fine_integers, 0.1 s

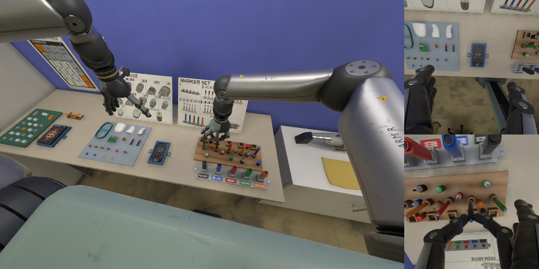R 522 19 137, 0 -1 -100, -3 100 -1, 7, tips 0 -14 145, 23 82 143, 0 10 147, -23 85 142. L 447 378 329, 0 0 -100, 0 -100 0, 126, tips 0 76 145, 23 -74 147, 0 -74 147, -23 -74 147. Base. Camera 127 18 709, 57 12 -81, 21 -98 0
52224,1921,13656,-468,31364,-94,685,0,-1416,14462,2303,8184,14349,0,1039,14685,-2303,8460,14245,44702,37796,32911,-31379,4,-31,12610,0,7573,14486,2303,-7404,14655,0,-7404,14655,-2303,-7404,14655,0,0,0

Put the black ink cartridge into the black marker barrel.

49752,2689,16754,-489,31395,-118,0,0,-595,14164,2303,7934,14466,0,-281,14147,-2303,8505,14239,44672,37792,32926,-31384,3,-28,12610,0,7573,14486,2303,-7404,14656,0,-7404,14655,-2303,-7404,14655,9,16,3
